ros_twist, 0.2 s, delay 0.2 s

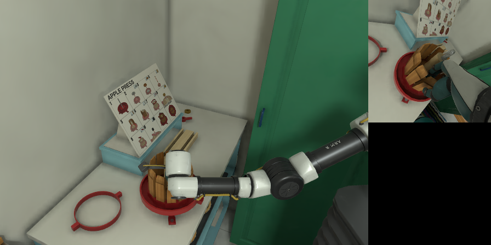R 596 -323 1001, -1 -2 -100, -3 -100 2, 26, tips 15 26 124, 23 67 126, 7 68 125, -10 40 66, -21 37 58. Base. Camera 647 382 1727, -10 -83 -55, -99 10 3

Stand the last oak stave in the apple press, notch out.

twist: {linear: {x: 0.001, y: 0.002, z: 0.053}, angular: {x: 0.00, y: 0.00, z: 0.00}}
gripper: {position: 0.026}
thumb: {thumb_x: 0.000, thumb_y: 0.000, thumb_z: 0.000}
index: {index_x: 0.000, index_y: 0.000, index_z: 0.000}
middle: {middle_x: 0.000, middle_y: 0.000, middle_z: 0.000}
ring: {ring_x: 0.000, ring_y: 0.000, ring_z: 0.000}
little: {little_x: -0.002, little_y: 0.005, little_z: 0.006}
cmd_vel: {linear: {x: 0.000, y: 0.000}, angular: {z: 0.00}}
